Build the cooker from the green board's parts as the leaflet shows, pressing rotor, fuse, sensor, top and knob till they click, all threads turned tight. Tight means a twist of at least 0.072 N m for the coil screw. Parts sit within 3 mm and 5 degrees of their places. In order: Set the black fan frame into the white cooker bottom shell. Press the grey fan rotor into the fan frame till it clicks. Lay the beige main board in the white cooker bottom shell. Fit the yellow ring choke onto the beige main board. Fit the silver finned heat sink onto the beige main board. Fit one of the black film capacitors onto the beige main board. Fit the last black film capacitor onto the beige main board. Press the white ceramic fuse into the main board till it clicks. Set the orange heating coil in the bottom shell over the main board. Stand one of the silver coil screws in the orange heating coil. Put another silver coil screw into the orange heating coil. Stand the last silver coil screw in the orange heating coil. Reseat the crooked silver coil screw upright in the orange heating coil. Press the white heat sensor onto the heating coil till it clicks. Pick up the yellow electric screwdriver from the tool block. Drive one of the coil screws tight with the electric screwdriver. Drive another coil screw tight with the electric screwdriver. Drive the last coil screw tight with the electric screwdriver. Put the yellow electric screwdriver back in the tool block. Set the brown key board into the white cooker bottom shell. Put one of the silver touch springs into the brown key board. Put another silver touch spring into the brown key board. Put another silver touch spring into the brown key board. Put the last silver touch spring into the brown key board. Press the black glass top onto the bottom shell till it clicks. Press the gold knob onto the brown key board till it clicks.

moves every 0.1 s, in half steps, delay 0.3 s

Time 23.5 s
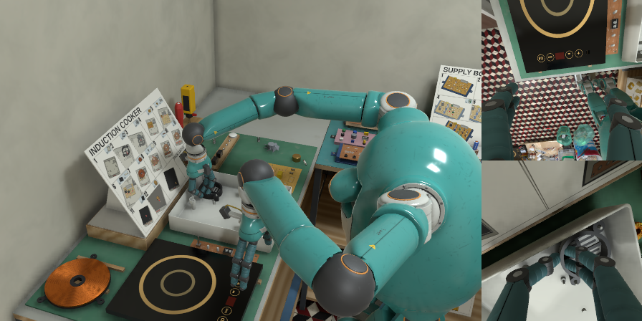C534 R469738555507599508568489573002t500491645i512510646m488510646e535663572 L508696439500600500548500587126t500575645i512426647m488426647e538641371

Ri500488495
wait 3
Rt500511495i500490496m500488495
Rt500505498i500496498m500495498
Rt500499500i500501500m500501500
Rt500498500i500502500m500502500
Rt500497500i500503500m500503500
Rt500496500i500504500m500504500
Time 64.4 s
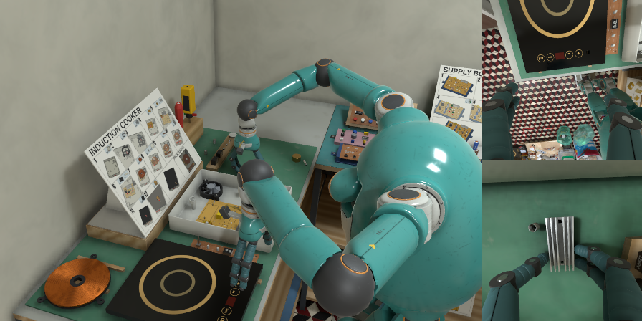C534 R506740592500600500405500531037t500472645i512526647m488526647e573659619 L508696439500600500548500587126t500575645i512426647m488426647e538641371

Rt500516495i500489496m500490496
Rt500526490i500482493m500483494
R500484500t500527489i500481493m500481493
R500456500t500527489i500479493m500480493
R499426498t500526489i500479492e510460501
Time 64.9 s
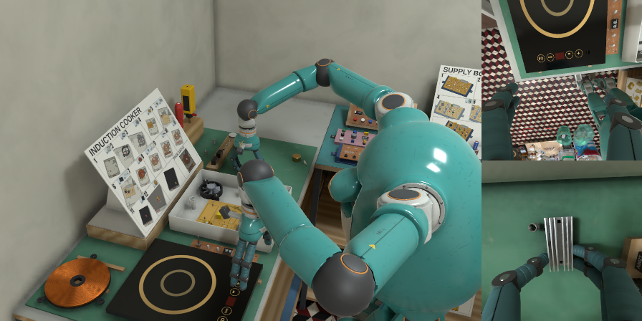C534 R506740592500600500405500531031t500474645i512523647m488523646e573659619 L508696439500600500548500587126t500575645i512426647m488426647e538641371

R499406498
R490402485
R481416462
R466440439500500500500
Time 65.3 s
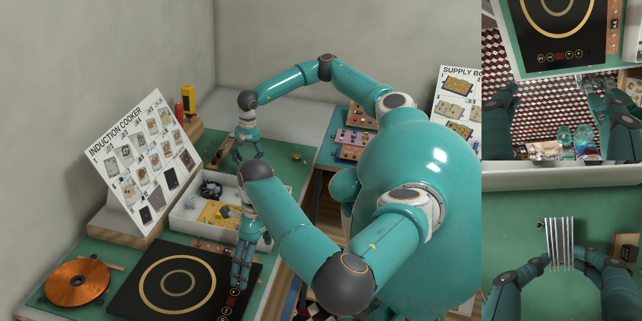C534 R506729592500600500405500531030t500476645i512523647m488522646e574655620 L508696439500600500548500587126t500575645i512426647m488426647e538640371

R454470420501500502500
R450494409501500502500
R449500407e431502446
R448500410499500503500e435500442
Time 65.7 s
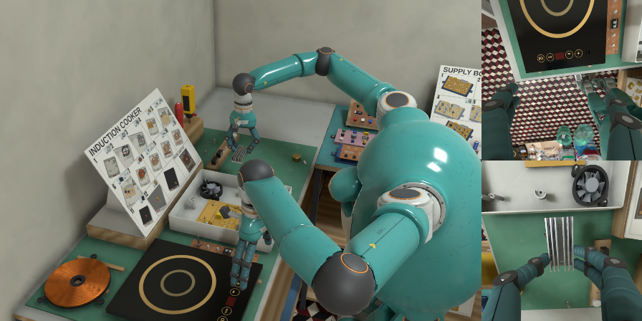C534 R500713583500600500405500531030t500476645i512523647m488522646e570648617 L508696439500600500548500587126t500575645i512426647m488426647e538640371

R449502407e436502436
R449502407
R449504407501502502500
R452508417
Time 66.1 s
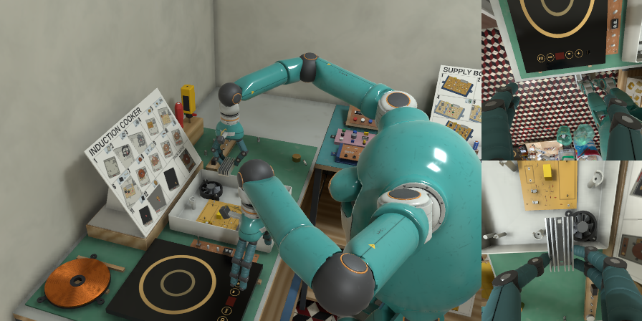C534 R489713563498600500405498531030t500476645i512523647m488522646e556649605 L508696439500600500548500587126t500575645i512426647m488426647e538640371

R461522430499500503500
R474538450499500503500
R486552474
R494560490
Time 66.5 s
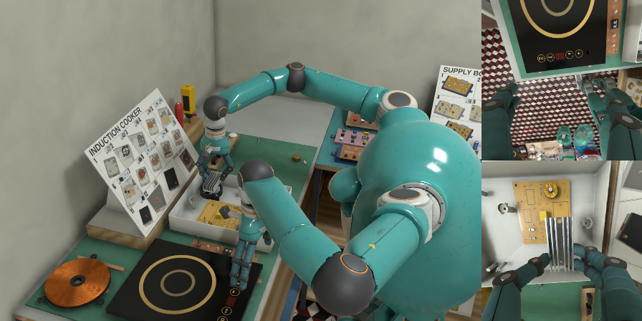C534 R478715542498600501405497531030t500476645i512523647m488522646e541651586 L508696439500600500548500587126t500575645i512426647m488426647e538640371

R498560497
R499548498
R500530500
R500514500
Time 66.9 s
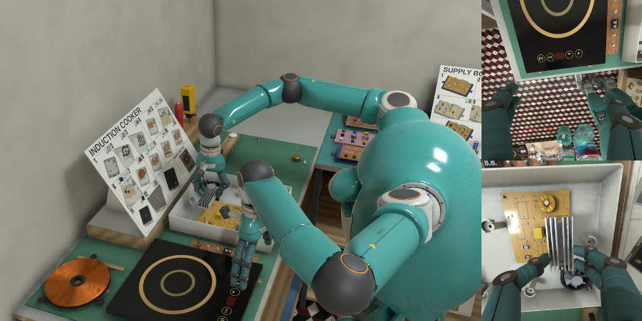C534 R476727538497600501405497531030t500476645i512523647m488522646e539658582 L508696439500600500549500587126t500575645i512426647m488426647e538640371

R501506502
R501504502
R500502500
hold
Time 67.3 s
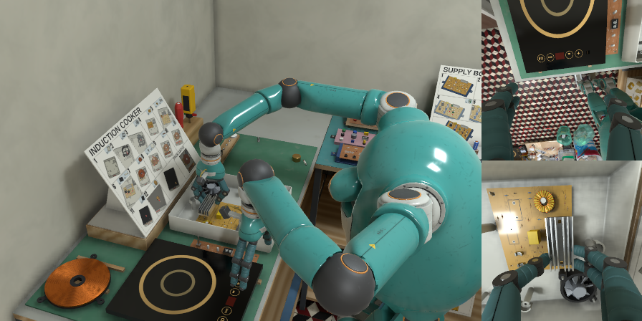C534 R476731538497600501405496531030t500476645i512523647m488522646e538660582 L508696439500600500548500587126t500575645i512426647m488426647e538640371

hold
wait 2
R500500500499500498500
R500500500495500496500
R500502500494500494500
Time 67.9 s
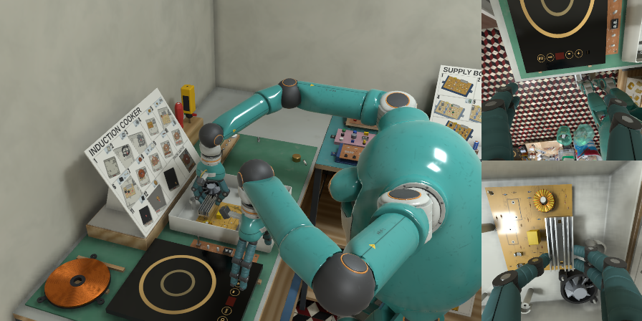C534 R476732538497600501405496531030t500476645i512523647m488522646e539661582 L508696439500600500548500587126t500575645i512426647m488426647e538640371

R500506500
R500508500
R500510500
R500510500
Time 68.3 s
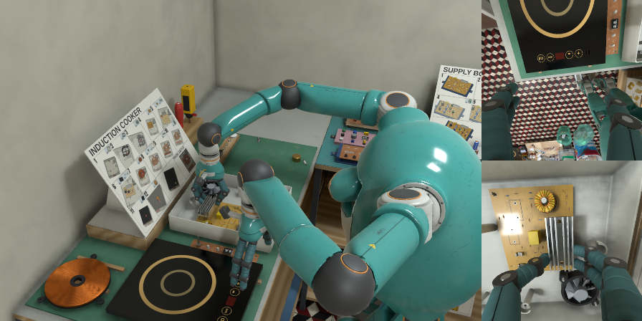C534 R476732538499600498405500532030t500476645i512523647m488522646e538661582 L508696439500600500548500587126t500575645i512426647m488426647e538640371

R500512500
R500512500
R500510500
R500508500
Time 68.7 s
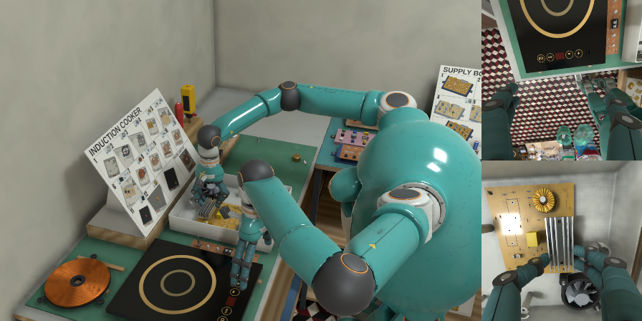C534 R476734538500600498405500532030t500476645i512523647m488522646e538663581 L508696439500600500548500587126t500575645i512426647m488426647e538640371

hold
R500500500
hold
hold
